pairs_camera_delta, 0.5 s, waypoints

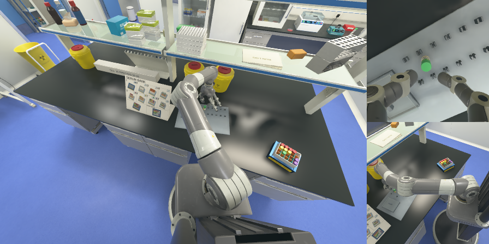R 195 -169 1058, 5 59 81, 76 50 -41, 32, tips 0 -29 176, 30 122 159, 0 27 178, -30 122 159. Base. Camera 892, 0 -55 -83

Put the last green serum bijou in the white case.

position x=+0 y=+19 z=+29 rotation rx=+0.0 ry=+0.0 rz=+0.0 grip=-7 thumb thumb_x=+0 thumb_y=+4 thumb_z=+0 index index_x=+0 index_y=+3 index_z=-2 middle middle_x=+0 middle_y=-5 middle_z=+0 ring ring_x=+0 ring_y=+2 ring_z=-2 | base forward=+0 left=+0 turn_left=+0.0
